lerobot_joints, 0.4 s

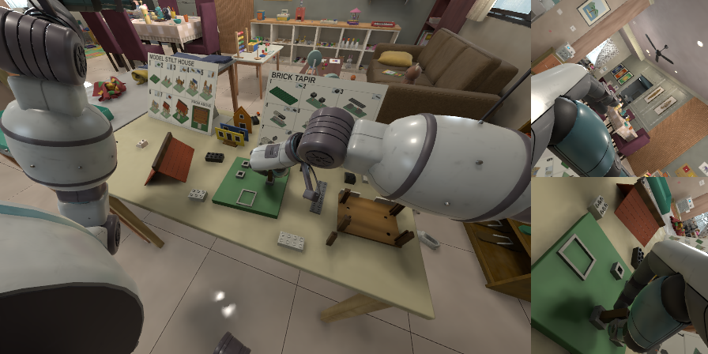R joints 121 20 -90 119 62 -49 -9, 567 238 65, 43 15 -89, -29 96 2, 1, tips 21 44 153, 24 75 155, 9 56 79. L joints 41 43 47 142 1 -80 107, 506 662 438, 96 27 4, 27 -95 -17, 119, tips 21 13 152, 30 -130 154, 6 -130 154. Torso joints 269. Base. Head 34 48. Camera 247 44 456, 56 37 -74, 56 -83 0
{"right_j1.pos": 121.0, "right_j2.pos": 20.0, "right_j3.pos": -90.5, "right_j4.pos": 119.5, "right_j5.pos": 62.4, "right_j6.pos": -49.5, "right_j7.pos": -8.7, "right_grip.pos": 1, "right_thumb_x.pos": 21.0, "right_thumb_y.pos": 43.9, "right_thumb_z.pos": 152.5, "right_index_x.pos": 23.9, "right_index_y.pos": 75.3, "right_index_z.pos": 154.5, "right_middle_x.pos": 8.9, "right_middle_y.pos": 55.9, "right_middle_z.pos": 79.0, "left_j1.pos": 41.4, "left_j2.pos": 42.6, "left_j3.pos": 47.1, "left_j4.pos": 142.0, "left_j5.pos": 1.0, "left_j6.pos": -80.1, "left_j7.pos": 106.9, "left_grip.pos": 100, "left_thumb_x.pos": 21.3, "left_thumb_y.pos": 13.5, "left_thumb_z.pos": 151.9, "left_index_x.pos": 29.9, "left_index_y.pos": -129.6, "left_index_z.pos": 153.6, "left_middle_x.pos": 5.8, "left_middle_y.pos": -130.1, "left_middle_z.pos": 154.5, "t1.pos": 268.9, "forward.pos": 0.0, "left.pos": 0.0, "turn_left.pos": 0.0, "pan.pos": 33.8, "tilt.pos": 47.6}

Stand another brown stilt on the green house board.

{"right_j1.pos": 121.0, "right_j2.pos": 19.9, "right_j3.pos": -90.5, "right_j4.pos": 119.4, "right_j5.pos": 62.4, "right_j6.pos": -49.5, "right_j7.pos": -8.7, "right_grip.pos": 14, "right_thumb_x.pos": 21.0, "right_thumb_y.pos": 32.8, "right_thumb_z.pos": 153.4, "right_index_x.pos": 22.5, "right_index_y.pos": 83.4, "right_index_z.pos": 154.6, "right_middle_x.pos": 8.9, "right_middle_y.pos": 55.0, "right_middle_z.pos": 86.2, "left_j1.pos": 41.4, "left_j2.pos": 42.6, "left_j3.pos": 47.2, "left_j4.pos": 142.0, "left_j5.pos": 1.0, "left_j6.pos": -80.0, "left_j7.pos": 106.9, "left_grip.pos": 100, "left_thumb_x.pos": 21.3, "left_thumb_y.pos": 13.5, "left_thumb_z.pos": 151.9, "left_index_x.pos": 29.9, "left_index_y.pos": -129.6, "left_index_z.pos": 153.6, "left_middle_x.pos": 5.8, "left_middle_y.pos": -130.1, "left_middle_z.pos": 154.5, "t1.pos": 268.9, "forward.pos": 0.0, "left.pos": 0.0, "turn_left.pos": 0.0, "pan.pos": 33.8, "tilt.pos": 47.6}
